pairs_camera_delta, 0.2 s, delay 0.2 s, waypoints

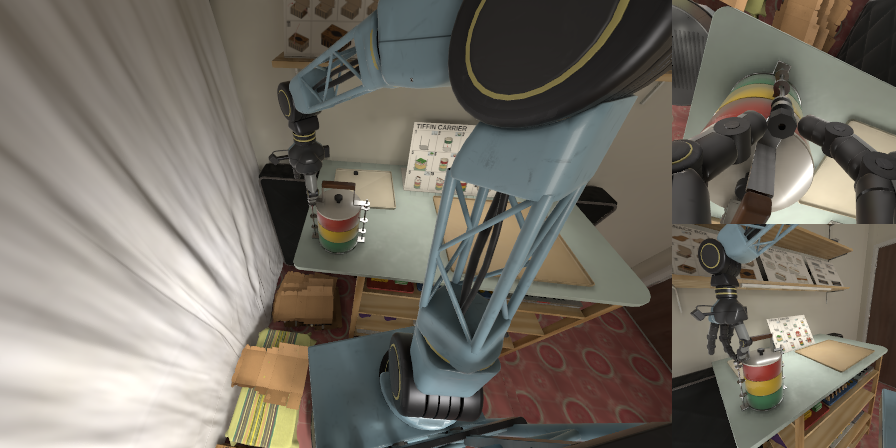R -82 -104 726, 0 66 75, -25 -72 64, 26, tips 0 -27 175, 30 101 173, 0 22 177, -30 107 171. Base. Camera 697, 0 -67 -74

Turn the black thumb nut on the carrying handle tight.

position x=+0 y=+0 z=+0 rotation rx=+0.1 ry=-20.2 rz=-22.3 grip=+2 thumb thumb_x=+0 thumb_y=+0 thumb_z=+0 index index_x=+0 index_y=+19 index_z=-12 middle middle_x=+0 middle_y=+2 middle_z=+0 ring ring_x=+0 ring_y=+10 ring_z=-8 | base forward=+0 left=+0 turn_left=+0.0
